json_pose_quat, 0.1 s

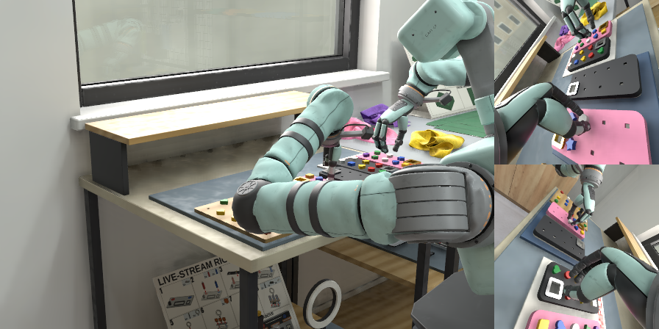R 517 -314 85, 1 2 -100, 49 87 2, 15, tips 12 25 104, 18 53 105, 3 53 106. L 538 -97 59, 1 -1 -100, -61 79 -2, 6, tips 12 -25 105, 13 -50 106, 5 -37 54. Base. Camera -217 1031 479, 64 -72 -28, -75 -66 0
{"right": {"position": [0.517, -0.314, 0.085], "rotation": [0.003, 0.256, 0.967, 0.009], "gripper": 0.015, "thumb": [0.012, 0.025, 0.104], "index": [0.018, 0.053, 0.105], "middle": [0.003, 0.053, 0.106]}, "left": {"position": [0.538, -0.097, 0.059], "rotation": [0.003, -0.320, 0.947, -0.009], "gripper": 0.006, "thumb": [0.012, -0.025, 0.105], "index": [0.013, -0.050, 0.106], "middle": [0.005, -0.037, 0.054]}, "base": [0.000, 0.000, 0.000]}

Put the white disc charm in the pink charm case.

{"right": {"gripper": 0.016, "middle": [0.003, 0.053, 0.105]}, "left": {"position": [0.539, -0.098, 0.059], "gripper": 0.000, "thumb": [0.013, -0.032, 0.103], "index": [0.014, -0.043, 0.103], "middle": [0.005, -0.038, 0.054]}}
